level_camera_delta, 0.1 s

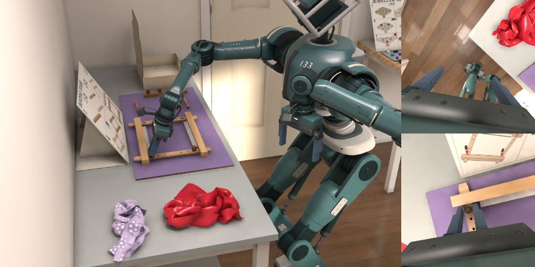R -200 924 1511, -37 93 -7, -18 0 98, 23. L 264 724 1180, 1 100 0, -65 0 76, 110. Base. Camera 971, -1 49 87, 100 2 0

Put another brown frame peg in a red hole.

R500491502500500500506 L500500500
